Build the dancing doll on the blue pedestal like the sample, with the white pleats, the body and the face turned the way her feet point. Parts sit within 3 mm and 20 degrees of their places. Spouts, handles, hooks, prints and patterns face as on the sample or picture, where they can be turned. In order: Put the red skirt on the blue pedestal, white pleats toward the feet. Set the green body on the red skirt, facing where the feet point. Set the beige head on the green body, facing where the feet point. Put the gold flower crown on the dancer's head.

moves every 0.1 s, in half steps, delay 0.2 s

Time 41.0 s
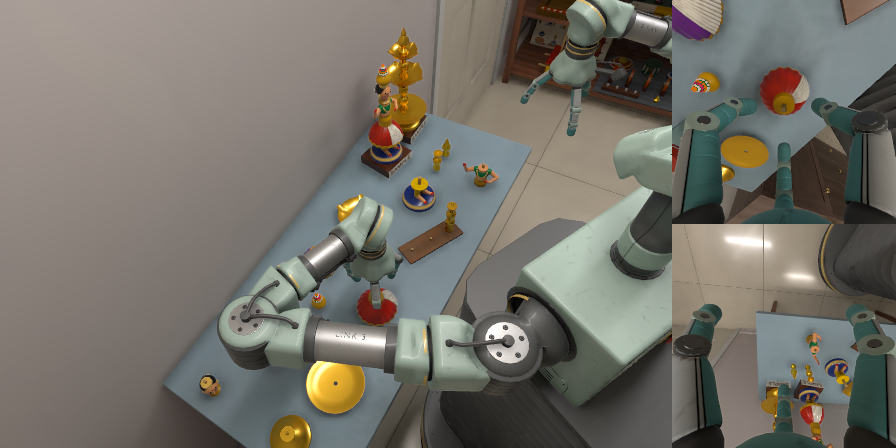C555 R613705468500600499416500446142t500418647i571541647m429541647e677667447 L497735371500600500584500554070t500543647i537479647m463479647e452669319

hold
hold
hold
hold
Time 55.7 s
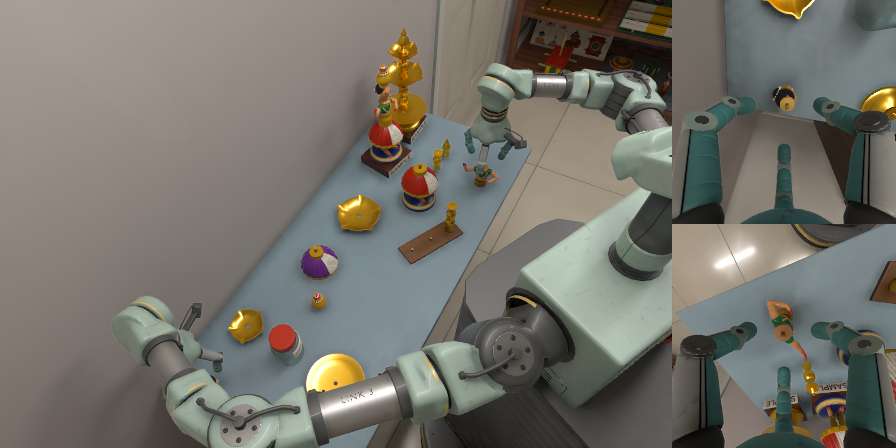C555 R573738462501600500401501487070t500457647i537522647m463521647e643690455 L403736326500600499599500517074t500546647i539478647m461478646e455668280

hold
hold
hold
hold
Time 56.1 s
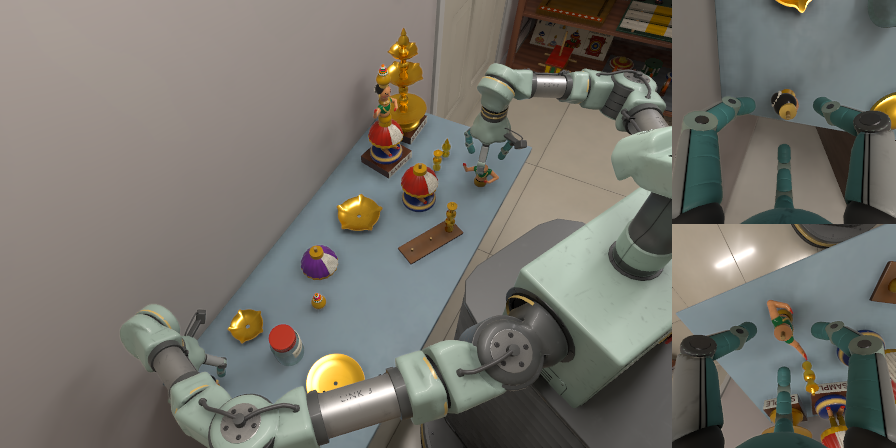C555 R573738462501600500401501487070t500457647i537522647m463521647e643690455 L402741326500600499599500517074t500546647i539478647m461478646e455669281

L504496501
R504496500 L506494502
hold
L506494502
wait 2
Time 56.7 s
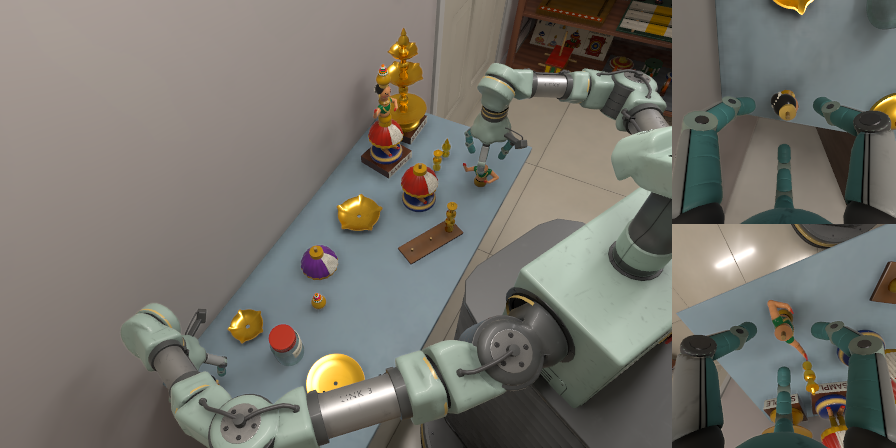C555 R573738462501600500401501487070t500457647i537522647m463521647e643690455 L403741327500600499599500517074t500546647i539478647m461478646e455669281

hold
R503516499t500505500i496497500m504497500
R503536499
R503566499t500505500i496498500m504498500
R502582501t500506500i495498500m505498500
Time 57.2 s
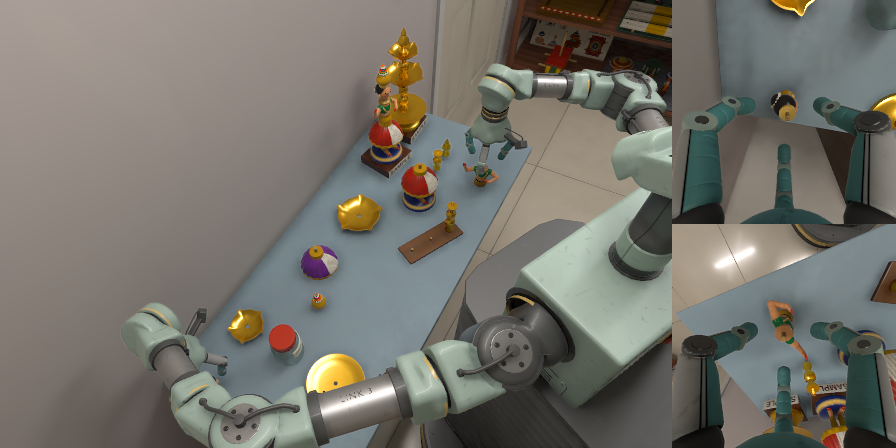C555 R573739462501600500401501487066t500459647i536520647m464520647e643690455 L403741327500600499599500517074t500546647i539478647m461478646e455669281

R502580501t500506500i495498500m505498500
R503562499t500506500i496497500m504497500
R503536499t500506500i496497500m504497500
Rt500506500i496497500m504497500
